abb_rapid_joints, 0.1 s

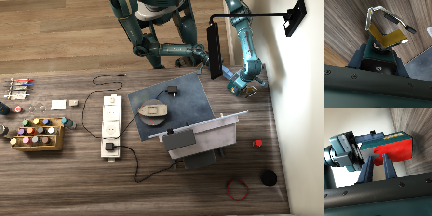R joints 15 0 -57 85 -70 -37 -8, 509 107 852, 94 33 -2, -2 -1 -100, 22. L joints 56 6 -37 57 37 -105 44, 575 125 839, -5 -2 -100, 30 -96 0, 50. Torso joints 378. Base. Camera 897 -371 2039, -32 8 -94, 45 89 -7
T_ROB_R: MoveAbsJ [15.5,-0.4,-56.6,84.8,-70.5,-37.4,-7.8], vmax, fine, tool0;
T_ROB_R: g_MoveTo 22.4;
T_ROB_L: MoveAbsJ [56.3,6.4,-36.5,57.0,36.6,-105.5,44.3], vmax, fine, tool0;
T_ROB_L: g_MoveTo 49.9;
Set_torso [378.1];
Set_base [0.0,0.0,0.0];

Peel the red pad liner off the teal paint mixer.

T_ROB_R: MoveAbsJ [15.5,-0.8,-56.8,83.8,-71.6,-37.4,-6.7], vmax, fine, tool0;
T_ROB_R: g_MoveTo 0.0;
T_ROB_L: MoveAbsJ [56.3,6.4,-36.5,57.1,36.7,-105.6,44.4], vmax, fine, tool0;
T_ROB_L: g_MoveTo 39.9;
